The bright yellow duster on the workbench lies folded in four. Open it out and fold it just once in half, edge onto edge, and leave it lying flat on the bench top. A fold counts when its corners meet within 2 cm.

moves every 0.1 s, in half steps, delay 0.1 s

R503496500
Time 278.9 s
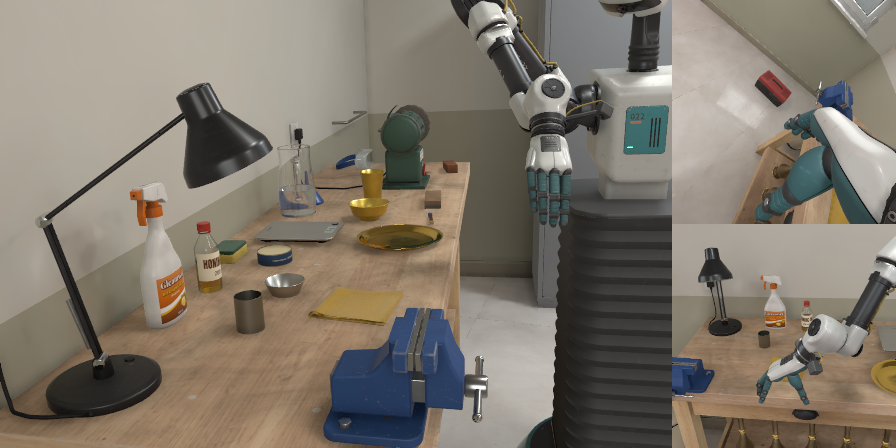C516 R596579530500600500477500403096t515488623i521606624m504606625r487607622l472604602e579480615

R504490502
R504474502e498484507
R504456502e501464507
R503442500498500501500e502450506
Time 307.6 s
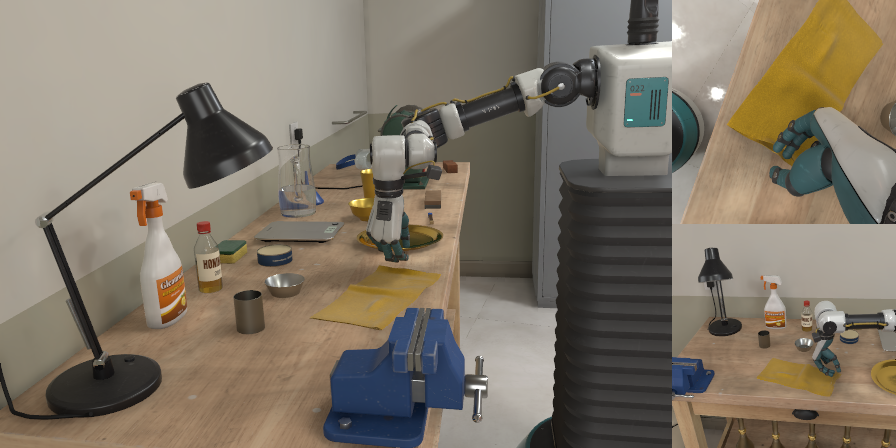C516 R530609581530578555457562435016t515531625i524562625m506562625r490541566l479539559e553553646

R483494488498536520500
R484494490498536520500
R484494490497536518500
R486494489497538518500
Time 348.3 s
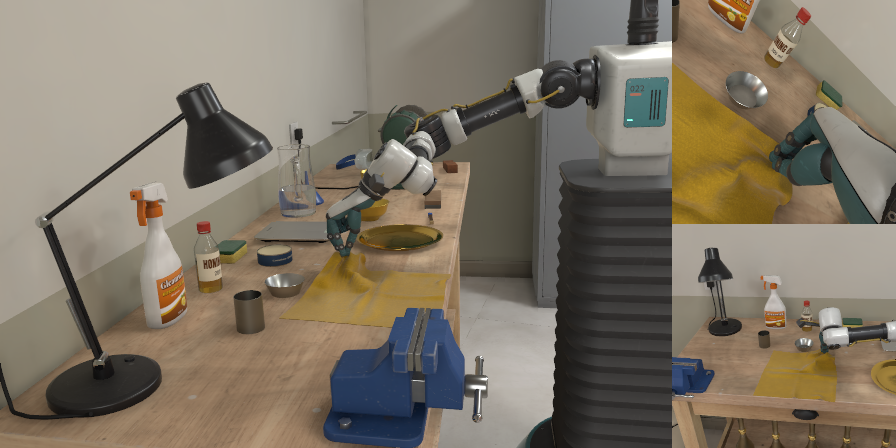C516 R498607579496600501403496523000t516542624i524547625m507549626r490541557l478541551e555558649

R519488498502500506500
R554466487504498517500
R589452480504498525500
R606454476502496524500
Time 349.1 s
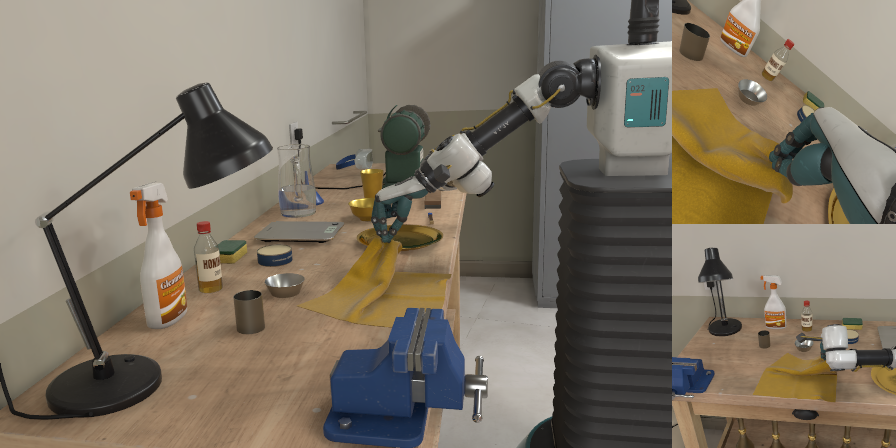C516 R522599574475597500405476519000t516542624i524547625m507549626r490543556l478542551e565577647

R564530484500502510500
R561542484505506509500
R559554483506506508500
R554564484508504507500
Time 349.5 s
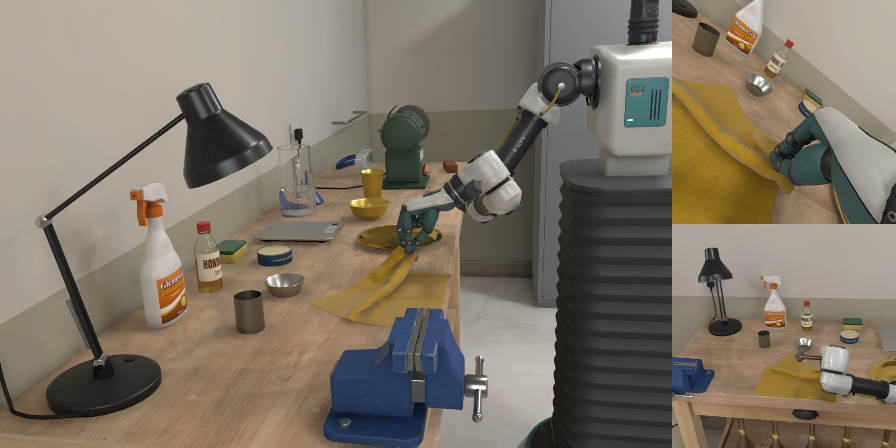C516 R534606571469595502407469520000t516542624i524547625m507549626r490543556l478542551e585597639

R542558489508502507500
R523534494
R509510498
hold
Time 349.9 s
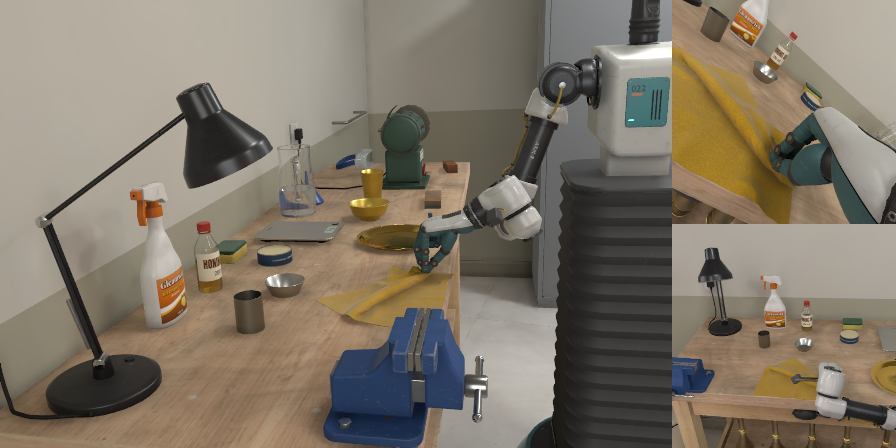C516 R541616569466594506408465520000t516542624i524547625m507549626r490543556l478542551e602606634

hold
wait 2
Rt501516493i498496498m499494495r500499501l500500501
Rt500499498i499508501m500507499r500500504l500499503
R501496502t499485500i500518501m500519500r500497507l500499505
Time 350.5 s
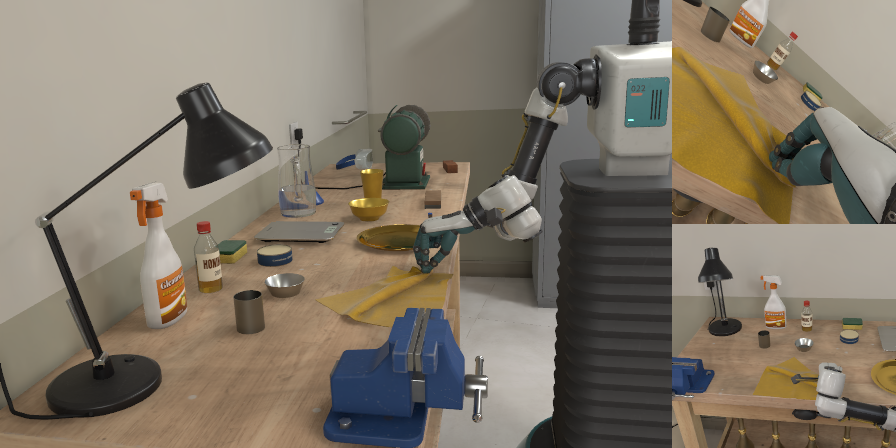C516 R541616569466594506408466520000t516542624i524548625m507549625r490542557l478542551e602606634

Rt500482500i501519501m501520501r500498505l501498507
Rt500485501i500516500m500514501r500499503
R502496499i500509499r500500502l501499503
Rr500500502
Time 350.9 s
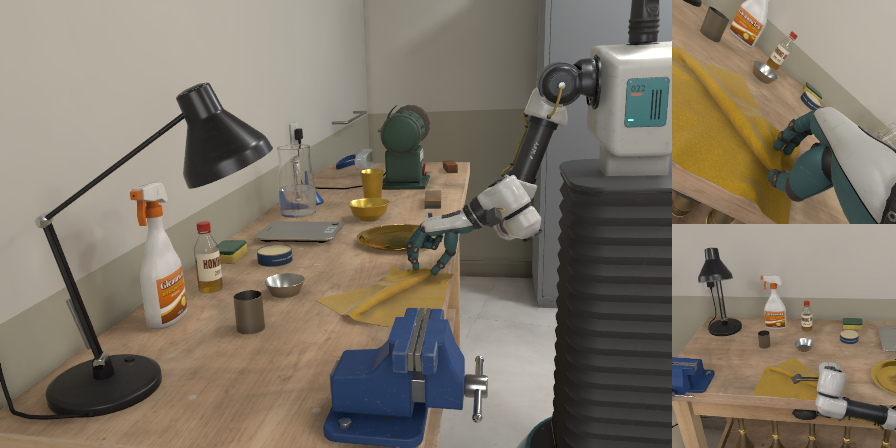C516 R541616570466594506408466520027t515526624i524567626m507569626r490541563l479539558e602606634

Rr500500502l500500501
Rr500500502
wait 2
R503480500499500498500
R503460500497500497500
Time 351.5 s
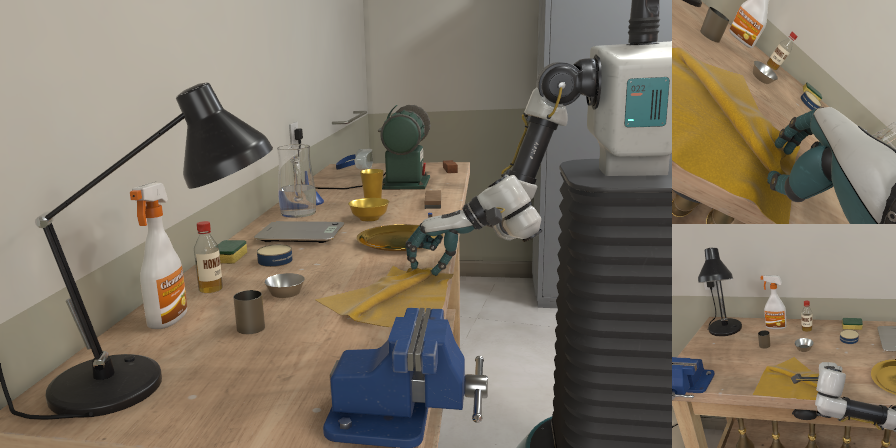C516 R541615570466594506408466520030t515524624i524569625m507569626r490540566l478539560e602606634

R502442499496498498500
R503438500497496500500
R503454500497496500500
hold
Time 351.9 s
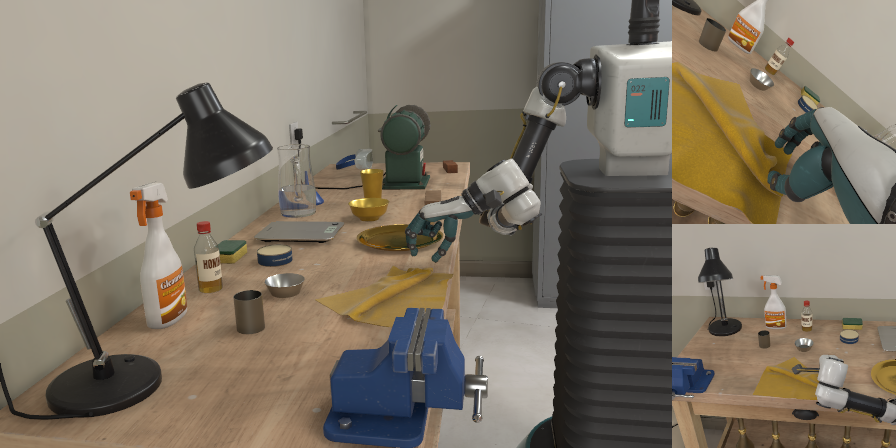C516 R541606569467594504408467520030t515524624i524569625m507569626r490540566l478539560e597604633

hold
hold
hold
R484498493503486497500t500501500m500499500
R465500485506470495500t500506499i499497500m500497499l500500499
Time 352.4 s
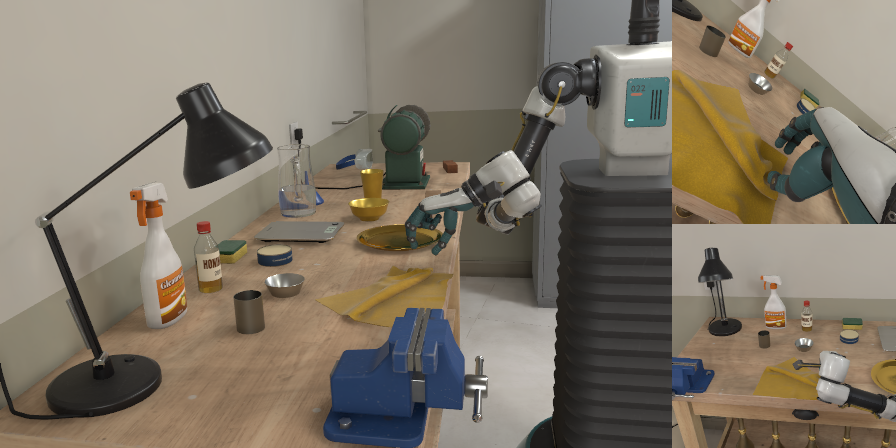C516 R541604570468595503407468519030t515524624i524569625m507569626r490540566l478539560e596604632

R452500482508460494500t500501500i499500500m500499500l501500500
R452502482509460492500t500506499i499497500m500496499l501500499
R454500481511460494500t500499500i500499500m499500500l500500501
R454500478512462493500
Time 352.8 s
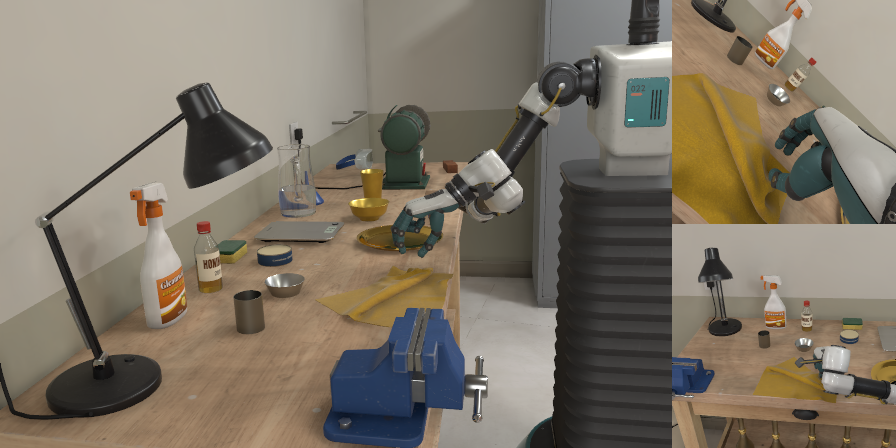C516 R532605566471596501404471496025t515528624i523568625m507567625r490540566l479539559e583596641

R454500478512462493500m500502500
R453500476512462490500
R454500478514462489500
R454500478514464489500
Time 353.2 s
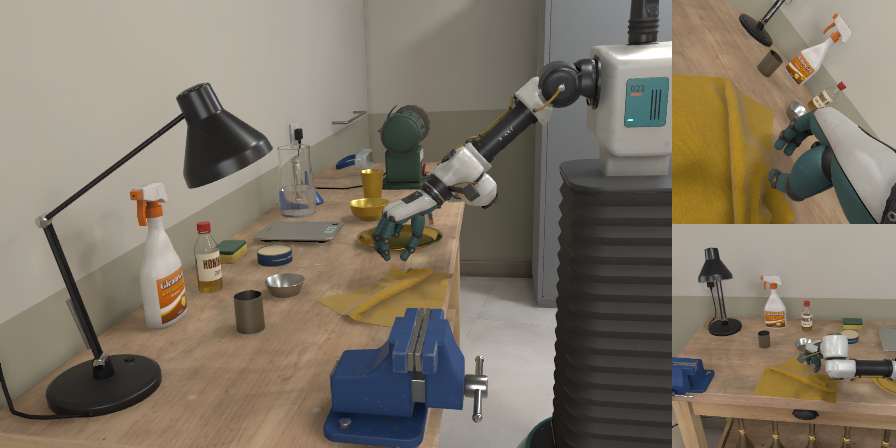C516 R523606562476597502408478469025t515527624i523567625m506567625r490540566l478539560e569582647

R455500480513464487500
R455500480510464487500
R457498478509464485500
R458500480506462485500
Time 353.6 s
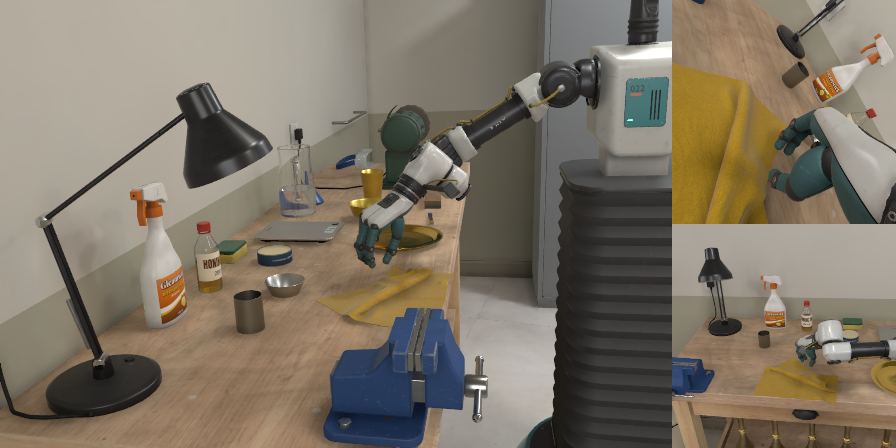C516 R514607558484598507417490445025t515527624i523567625m506568625r490540566l478539560e560570648

R459500481504464486500
R459500484501466489500
R462500485498468491500
R465500485497468493500
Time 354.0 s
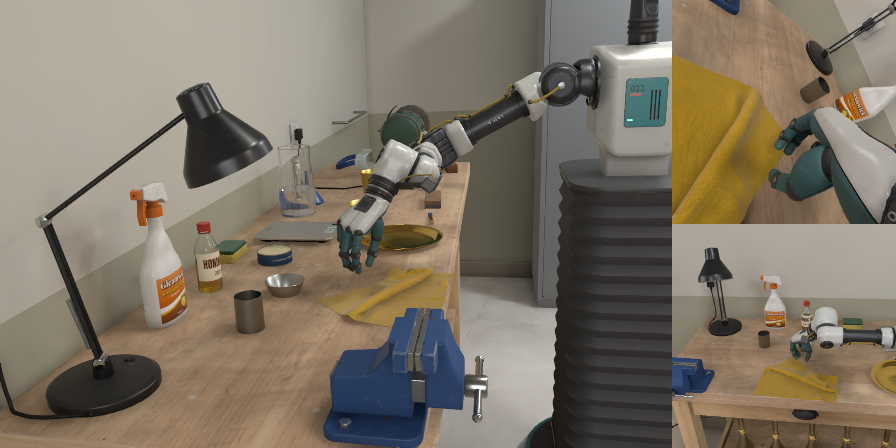C516 R506608554492599507432500426025t515527624i523567625m506568625r490540566l478539560e558566644

R467500485496470495500
R466498486496472495500
R467500488496474498500
R469502487496474501500
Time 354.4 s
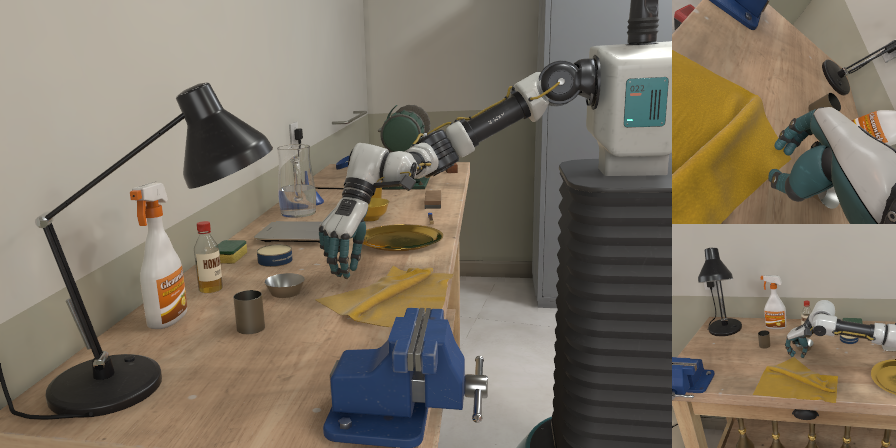C516 R498608551495600504449501414025t515527624i523567625m506568625r490540566l478539560e558566637

R471508490496474501500
R474512490497476500500
R479528494499478496500
R488540494501480492500
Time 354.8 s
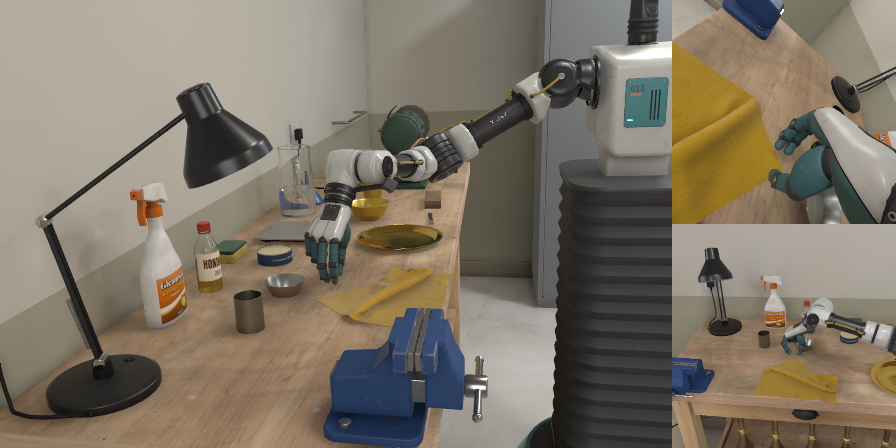C516 R492610549496600500464499407025t515527624i523567625m506568625r490540566l478539560e558567628

R496530498499486493500
R503510500
hold
hold
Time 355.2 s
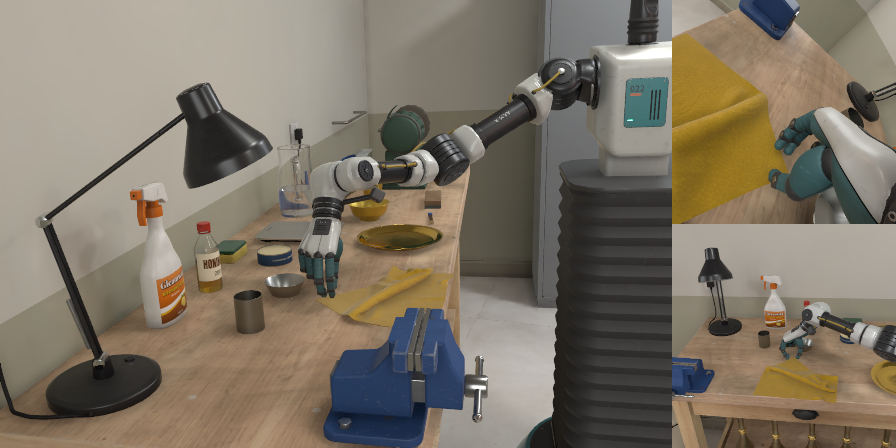C516 R490617547501600500474500403025t515527624i523567625m506568625r490540566l478539560e560567618

hold
hold
hold
R505494503
hold
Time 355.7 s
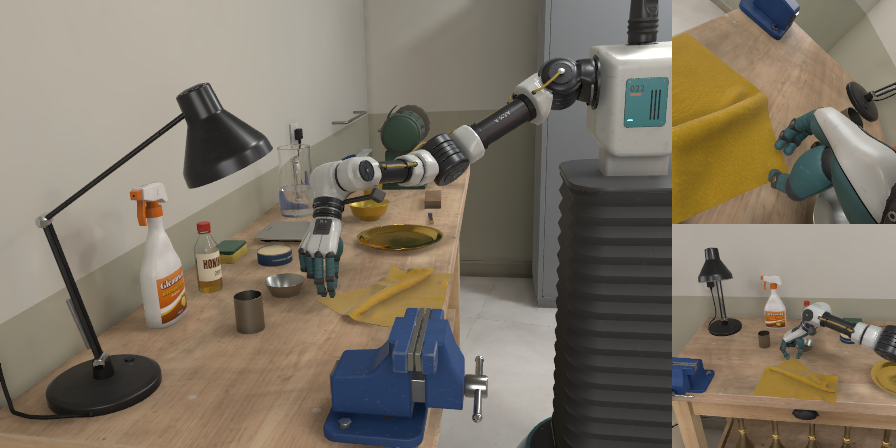C516 R490616547500600500474500403025t515527624i523567625m506568625r490540566l478539560e560567619

hold
R504496502
hold
hold
R504504502
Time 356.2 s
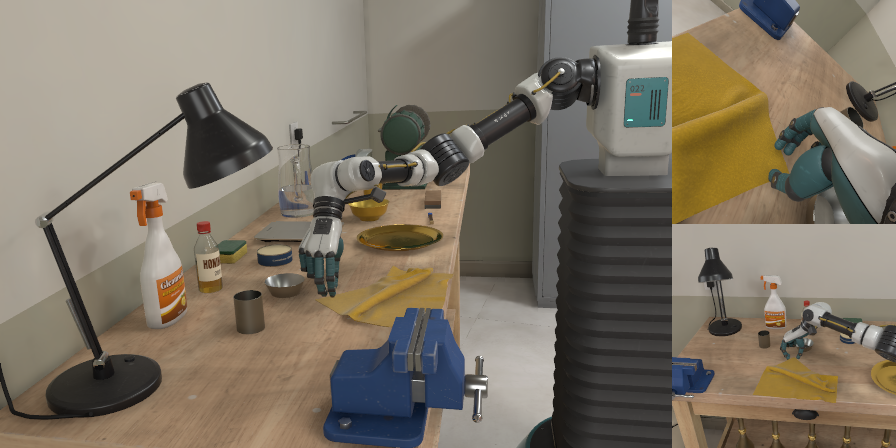C516 R490616548500600500474500403025t515527624i523567625m506568625r490540566l478539560e560567619

R504512502497500500500
R505518503496500501500
R504518505494500502500
hold
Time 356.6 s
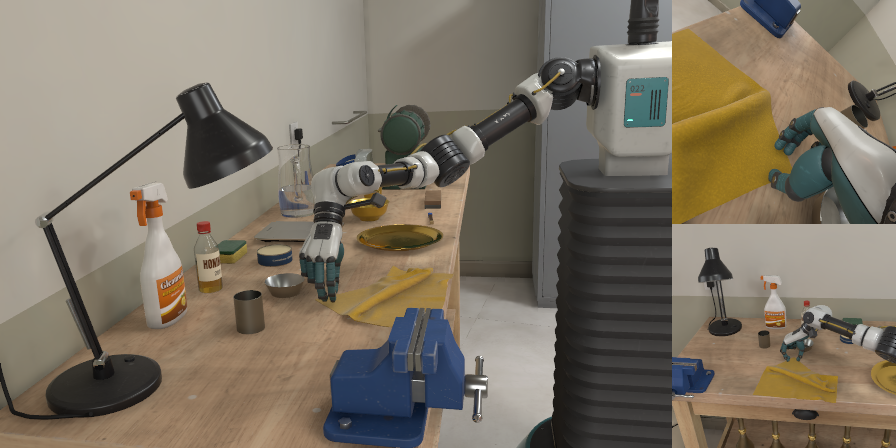C516 R490620548500600498474498403025t515527624i523567625m506568625r490540566l478539560e560568619

R503500503
Rt499499501
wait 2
Rt499504500i500495500m500496500
Rt499505500
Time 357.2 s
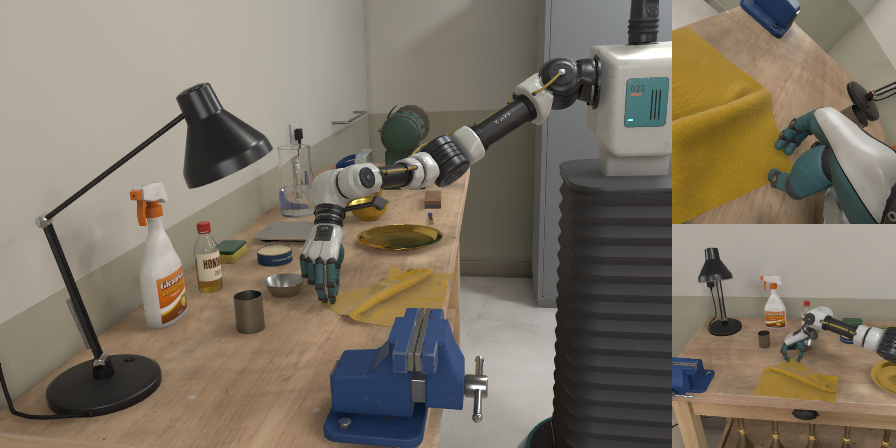C516 R490620548499600497474497404025t515527624i523567625m506568625r490540566l478539560e560568620

Ri500495500m500496500
Rt500505500i500495500m500496500
Rt500505500i500495500m500496500
Rt500505500i500495500m500496500
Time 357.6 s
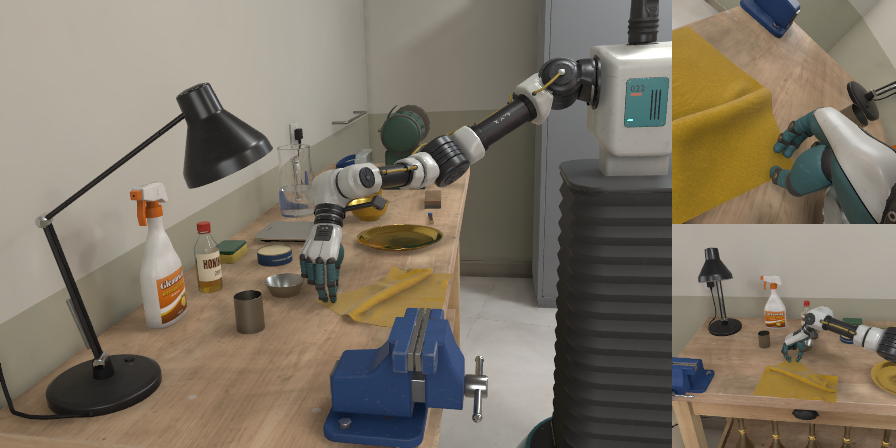C516 R490620548499600497474497404015t515532624i523561625m506563625r490540566l478539560e560568620

Rt500505500i500495500m500496500
Rt500505500i500495500m500496500
Rt500505500i500494500m500496500
Rt500505500i500494500m500495501
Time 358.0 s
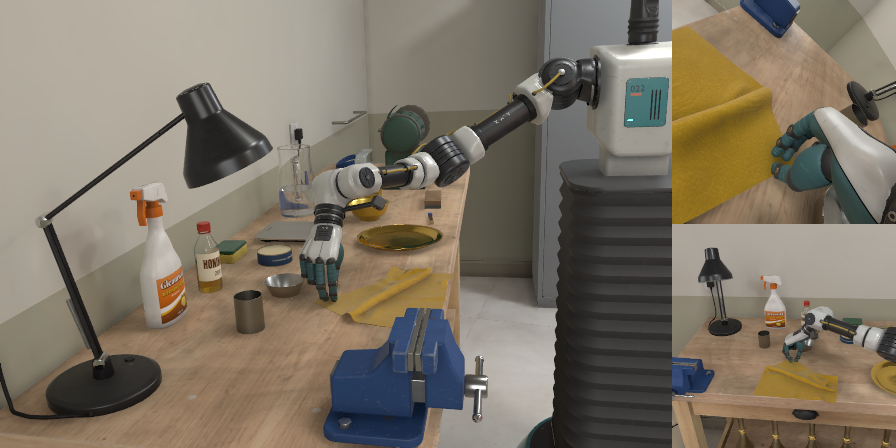C516 R490620548499600497474497404004t515537625i523555626m506558625r490540566l478539560e560568620

Rt500505500i500494499m500495500
Rt500506500m500495500
Rt500506500i500497499m500494500
Rt500506499m500494500
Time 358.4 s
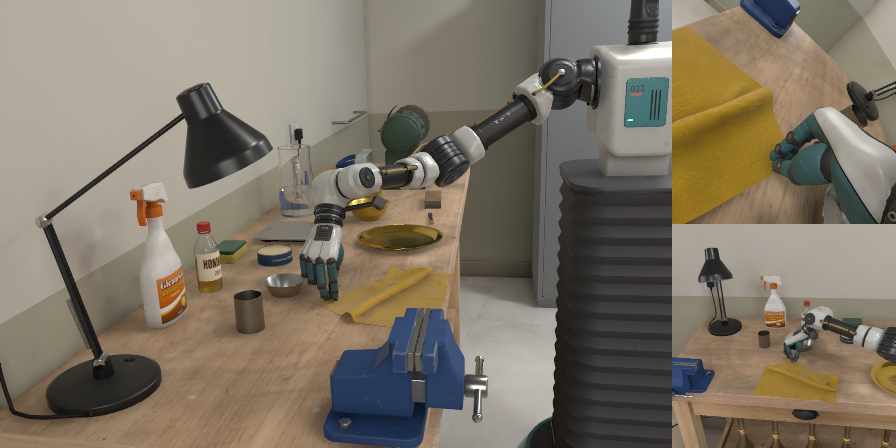C516 R490620548499600497474497404000t515541625i524549625m506552626r490540566l478539560e560568620

Rt501509497i499495498m499495498l501500499
Rt502518494i497492497m499492496r500500498l501500498
Rt503526490i496489495m498489493r500500497l501500497
Rt503527489i495488495
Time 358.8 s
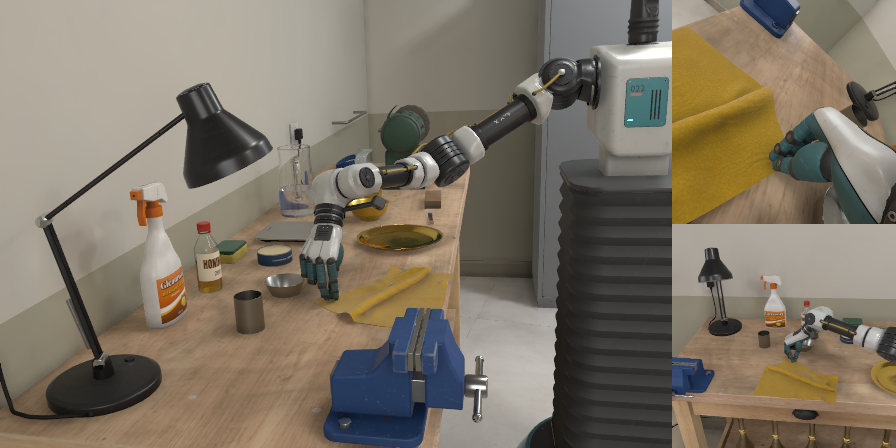C516 R490620548499600497474497404000t515543625i525548625m506549626r490540565l479539559e560568620

Rr500500497l500500497
Rr500500497
R507498499l500500498
R512476496r500500497l501501498
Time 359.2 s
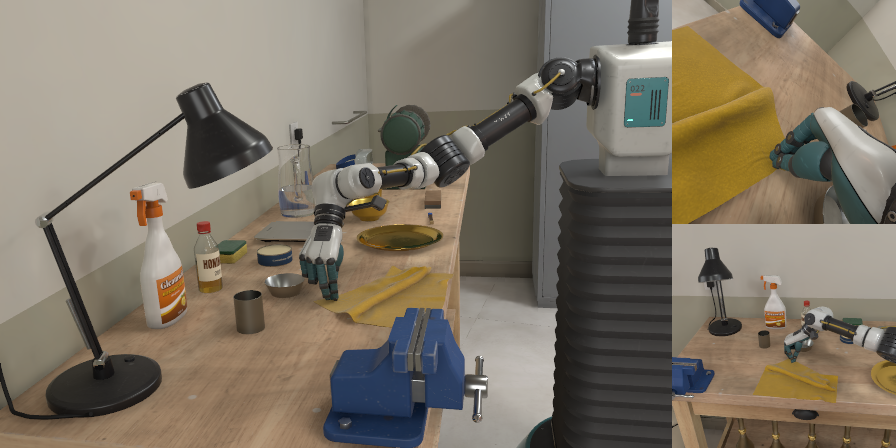C516 R490620548499600497474497404000t516545625i524549625m508548625r490540561l479539555e560568620

R520450489l501501498
R523428487r500501497l500501498
R524428486l500500498
R517448492l500500498
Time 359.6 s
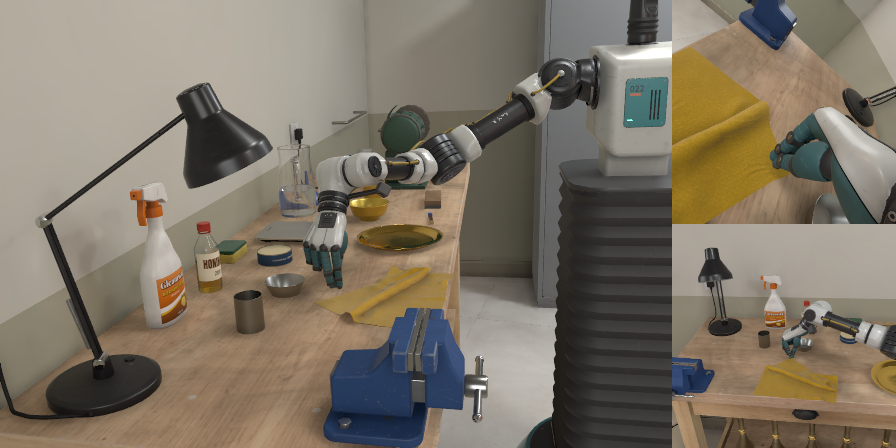C516 R493611546499600497474497404000t516545625i524549625m508548625r490541558l479541553e559567623

Rt499499499i500501500m499502500r499502500l500501500
Rr500500503l500500503
Rr500499505l500499505
Rt500504498i499498499m499499499r500499505
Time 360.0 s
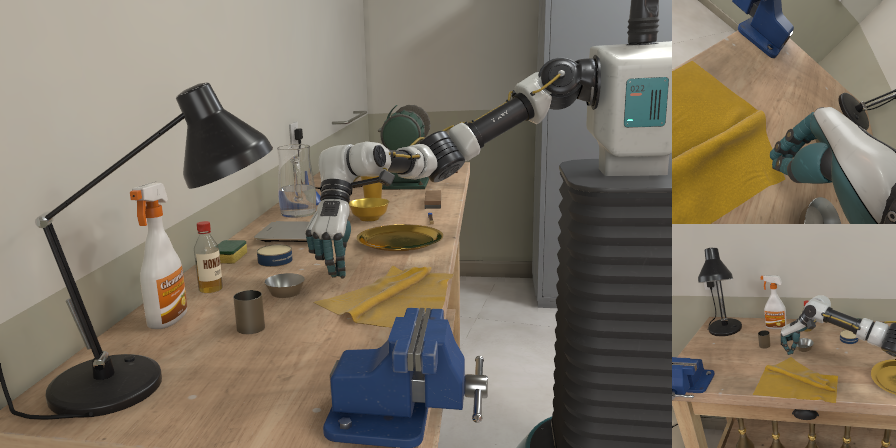C516 R494607545499600497474497404000t516543625i524551626m507550625r490541559l478541554e558566624

Rr500500502l501500501
Rl501500500
Rt500504499
hold
Rr500500499
hold
Rt500503499
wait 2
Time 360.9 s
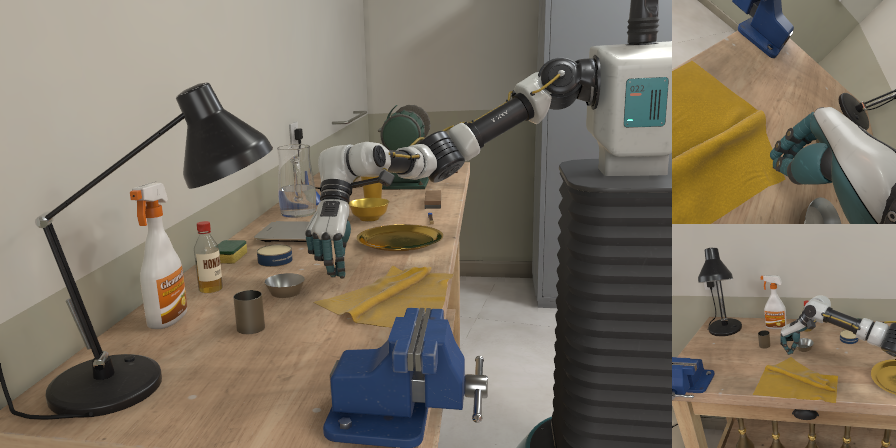C516 R494607545499600497474497404000t515543624i524551626m506550625r490541562l479540556e558566624

Rr500500501
hold
Rm499500500
Rt501503498
hold
Rr500500499
R503496500500506500500t501502499i500499500
R501500502502518499500t500496500i501505500m500506500r500500501l500500501
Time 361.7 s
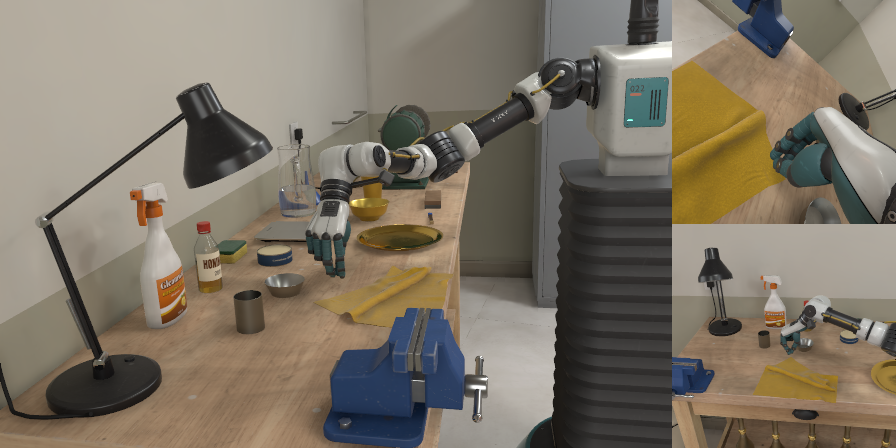C516 R494607545499600497474497404000t515543624i524551625m505550625r490541562l479540556e558566624

R500502503502530499500t500487501i501513501m500514501l500500502
R500504503504536499500t500483501i501517501m500516501r500499503l500499503
R498504504504538499500i500513500m501512500r500500502l500500502
R498504501503538497500t500493500i499506499m501506500r500500502
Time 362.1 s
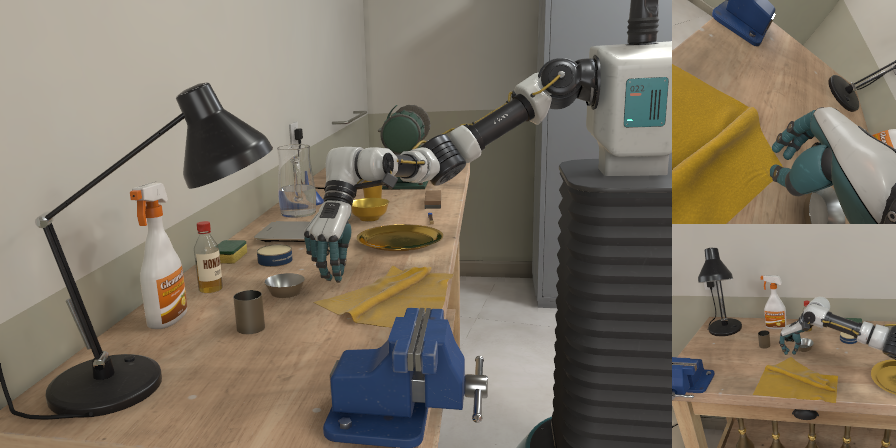C516 R493608545500600499455499411019t515530624i525565626m505564626r491540564l479539559e559568625

R497504503503536497500l500500501
R498504501502536499500i499500500
R498506504502538499500
R498506504500538500500
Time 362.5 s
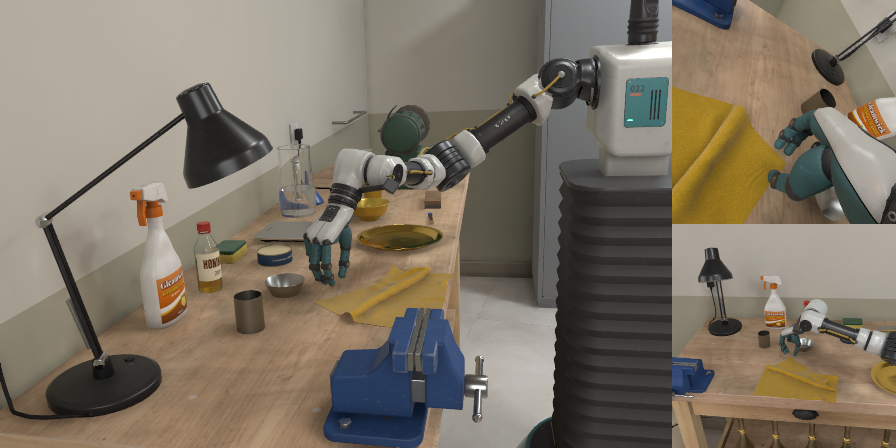C516 R492610545501600500434501425027t515526624i524568626m506568625r491540565l479539560e561571623

R498512504500536500500t500501500
R500526503500534503500
R501534502501530504500
R504524502
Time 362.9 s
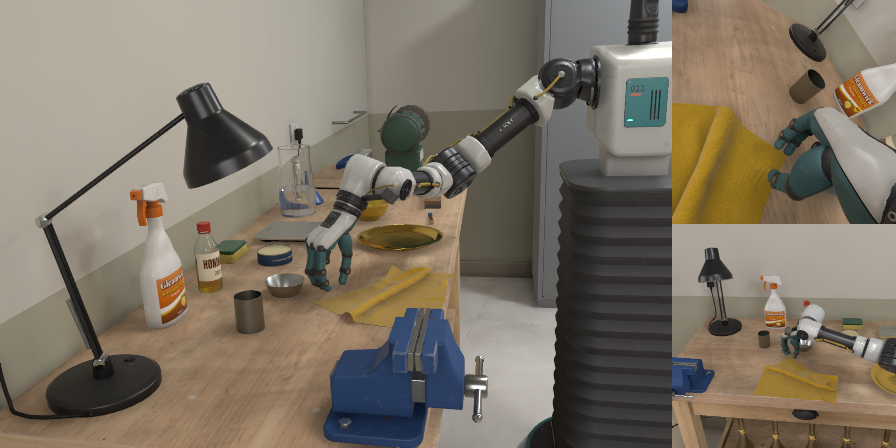C516 R492614546501600500418501443026t515526624i524567626m506568626r491540565l479539560e564575620

hold
R503496503500500500500
hold
hold
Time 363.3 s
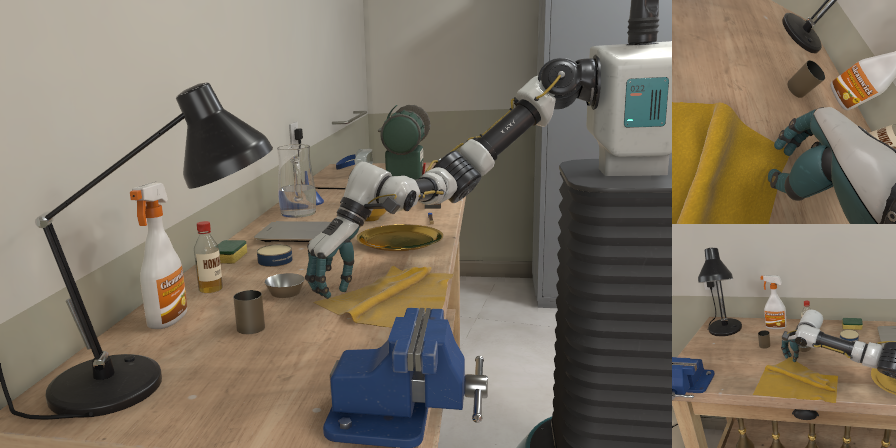C516 R492616546500600500415500447026t515527624i524567626m506568626r491540566l479539560e566578619

R503502500498500501500
R500510500498500504500
R501518502497500505500
R501518502497500505500
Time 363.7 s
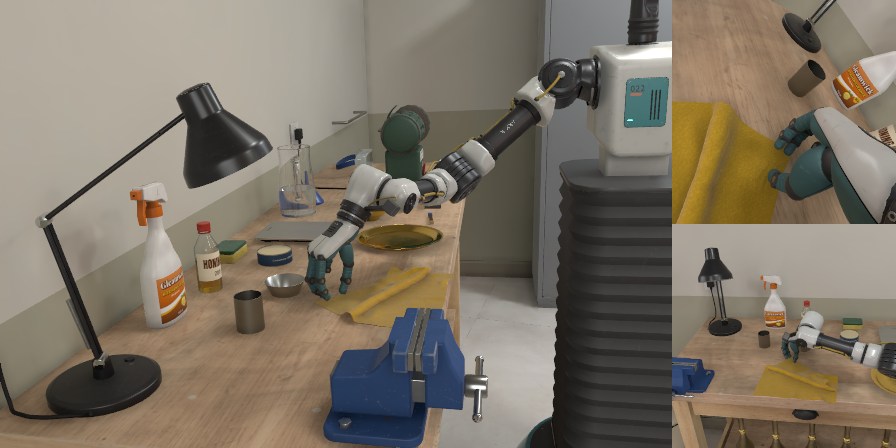C516 R491618546499600499415499447026t515527624i524567626m506568626r491540566l479539560e567578619

R501512502498500504500
hold
hold
R505502503t499503500i500495500m500496500
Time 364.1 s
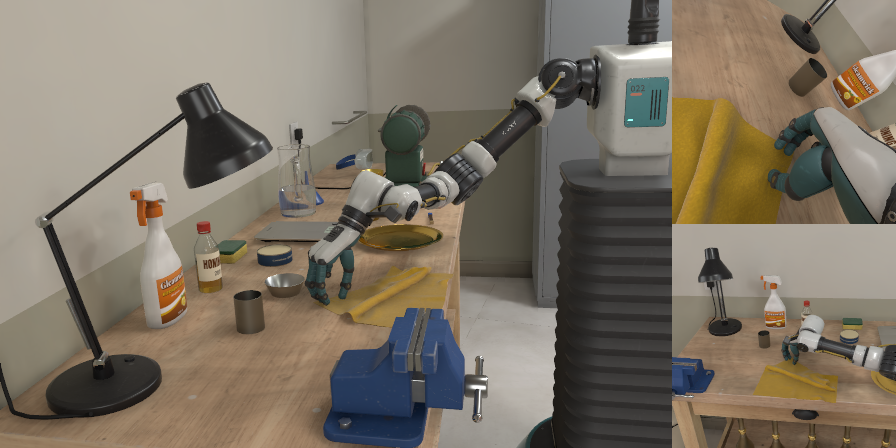C516 R491620546497600498415496447026t516526624i524567626m506568626r491540566l479539560e567579620

R508502504t499505500i500494500m500495500
R509500505i500494500m500494500
R509500505t500504500i500493500m500494500
R509500505t500504500i500494500m500494500
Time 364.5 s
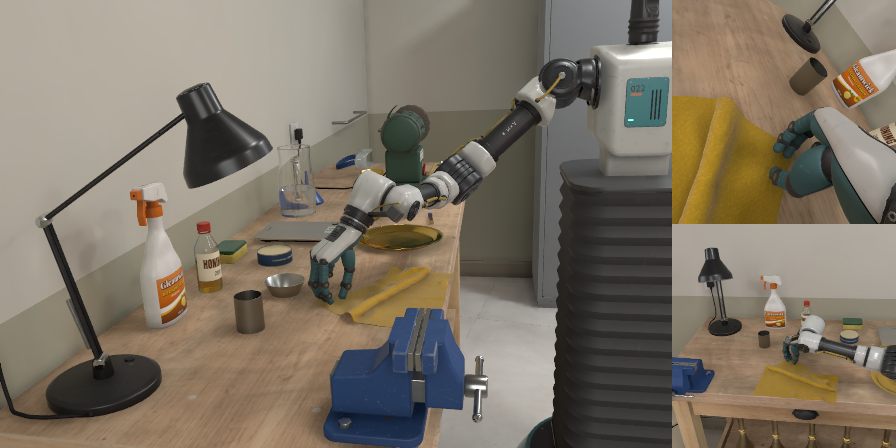C516 R492620546497600498415496447016t515531624i524561626m506562626r491540566l479539560e567580621

R511500507t500504500i500493499m500494499
R511500507t500504500i500493499m500494499
R509500505t500503500i500494500m500495500
R507500505t500503500i500495500m500496500
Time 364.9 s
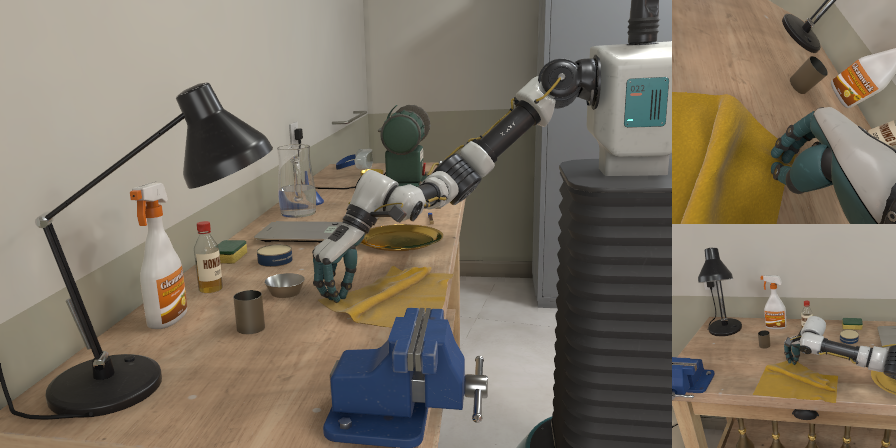C516 R493620547496600498415496447002t515537624i524553625m506555625r491540566l479539560e567580623

R505500503t500503500i500494499m500496500
Rt500504500m500495500
Rt500505500m500495500
Rt500505500m500495500
